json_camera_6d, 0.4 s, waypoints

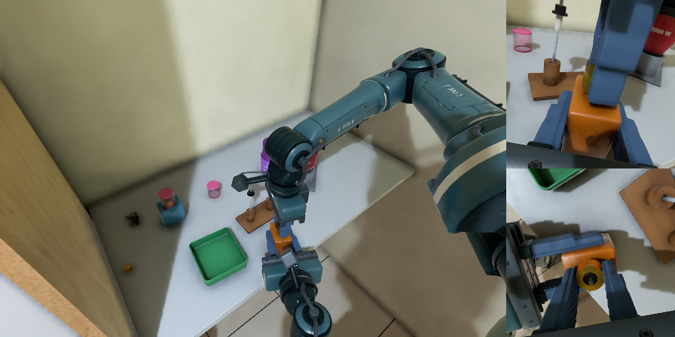R 61 124 599, 2 75 66, -23 -64 73, 25. L 60 152 630, -16 -52 84, 99 -11 12, 37. Base. Camera 573, -1 -74 -67
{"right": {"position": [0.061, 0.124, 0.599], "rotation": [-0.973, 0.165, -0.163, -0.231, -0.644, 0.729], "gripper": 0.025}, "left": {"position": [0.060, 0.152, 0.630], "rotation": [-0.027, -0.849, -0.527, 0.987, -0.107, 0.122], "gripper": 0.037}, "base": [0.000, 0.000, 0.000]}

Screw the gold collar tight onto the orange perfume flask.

{"right": {"position": [0.061, 0.124, 0.599], "rotation": [-0.766, -0.420, 0.487, 0.643, -0.514, 0.568], "gripper": 0.000}, "left": {"position": [0.060, 0.153, 0.629], "rotation": [-0.026, -0.850, -0.527, 0.987, -0.106, 0.124], "gripper": 0.027}, "base": [0.000, 0.000, 0.000]}
